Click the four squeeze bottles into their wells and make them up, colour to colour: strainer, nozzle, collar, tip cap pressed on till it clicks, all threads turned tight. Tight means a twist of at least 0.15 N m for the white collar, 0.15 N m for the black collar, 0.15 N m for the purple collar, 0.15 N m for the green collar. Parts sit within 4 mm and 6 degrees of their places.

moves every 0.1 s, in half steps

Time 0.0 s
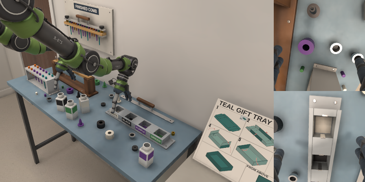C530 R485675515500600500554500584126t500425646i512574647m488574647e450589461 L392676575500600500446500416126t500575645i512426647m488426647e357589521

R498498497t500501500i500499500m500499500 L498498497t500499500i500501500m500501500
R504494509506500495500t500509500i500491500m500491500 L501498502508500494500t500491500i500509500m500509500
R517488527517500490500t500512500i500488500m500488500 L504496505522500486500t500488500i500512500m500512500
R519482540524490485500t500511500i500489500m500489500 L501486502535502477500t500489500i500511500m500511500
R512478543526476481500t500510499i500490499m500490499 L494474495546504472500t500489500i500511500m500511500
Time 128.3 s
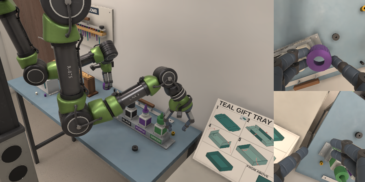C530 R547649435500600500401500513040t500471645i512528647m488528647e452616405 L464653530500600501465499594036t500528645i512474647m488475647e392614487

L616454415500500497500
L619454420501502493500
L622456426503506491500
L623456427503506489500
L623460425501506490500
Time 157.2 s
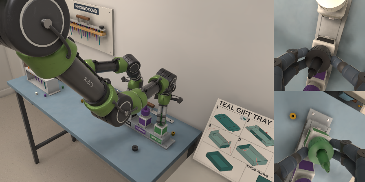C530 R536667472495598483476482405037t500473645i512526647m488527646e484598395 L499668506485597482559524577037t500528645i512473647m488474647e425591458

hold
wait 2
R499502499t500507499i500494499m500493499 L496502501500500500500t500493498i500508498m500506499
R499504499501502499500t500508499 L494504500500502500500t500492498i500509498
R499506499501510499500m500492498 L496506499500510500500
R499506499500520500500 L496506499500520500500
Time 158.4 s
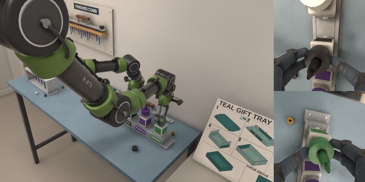C530 R536668472492599485458483411036t500474645i512526646m488527646e483599395 L500668505482597485573523564036t500527645i512472647m488474647e425590459

R497506500499504499500
hold
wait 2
Rt500504499i500497500m500495499 L494506500t500497499i500505499m500503499
R496506499500500500500t500501500i500499500m500499500 Lt500499500i500501500m500501500
Rt500498500i500501500m500501500 Lt500502500i500499500m500499500
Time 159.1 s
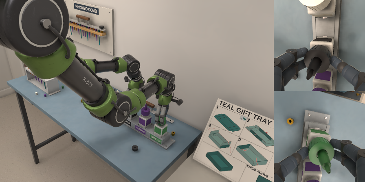C530 R536668472493599485457483411037t500473645i512526646m488528646e483599395 L500668505482597485574524563037t500527644i512472647m488474646e425590459

R496506499t500497500i500503500m500503500 Lt500503500i500497500m500497500
Rt500496500i500504500m500504500 Lt500504500i500496500m500496500
R497500500500492500500t500493500i500507500m500507500 L496496499500496500500t500507501i500494500m500492500
R496498499500454500500i500506500m500505500 L496472499500488500500m500492500
R493496499500410500500 L494446500500474500500i500497500m500495500
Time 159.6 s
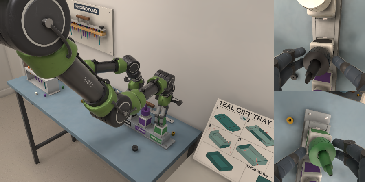C530 R536669473493599484459483411048t500468645i512532646m488533647e483599395 L499669506482597484573524564048t500532645i512467647m488468647e424591458

R492498497500376500500 L490426504501456499500t500502500
R493498499500360500500t500499500 L483420511501438499500
R493498499501354501500 L475426517501426499500t500501500m500501500
R494498497501350501500 L466434523501422499500
R494496497501350501500 L461446528504420499500
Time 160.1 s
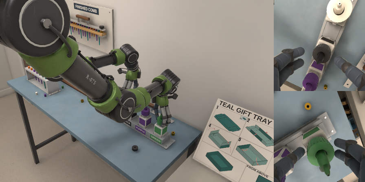C530 R535669472507598483538482410053t500465645i512535646m488535647e487595398 L497656507489597480547523585054t500535645i512465647m488465647e421594457

R494498497501350501500 L456458533503420500500
R496496496501350501500 L452470534504418501500
R496496493501350501500 L451480538504418501500
R496496493500350503500 L449492537504420501500
R496498493500352503500 L449504540504420501500
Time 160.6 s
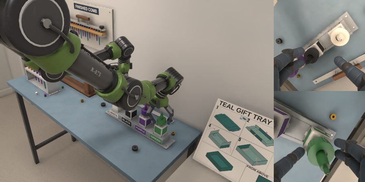C530 R535669471518598498597482486053t500465645i512535646m488535647e492588404 L489649514501598480495520598054t500536645i512465647m488465647e418595459

R497496494500352503500 L451520536503420500500
R499496493499352501500 L456538533503420503500
R499496493499350501500 L465558524503422503500
R500498492500350500500 L475570517503426503500
R501496493500350500500 L484572507501444501500
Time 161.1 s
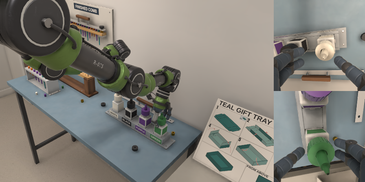C530 R536669471510598515556482581053t500465645i512535646m488535647e493582410 L480657521511598485441518579053t500536645i512465647m488465647e417594462

R501498496500352500500 L490564501501456501500
R501496496499352499500 L494544497500434500500
R503496497499352499500 L496522496500400500500
R501498496499350499500 L497506494500366500500
R501494499499356499500 L497500494501352501500
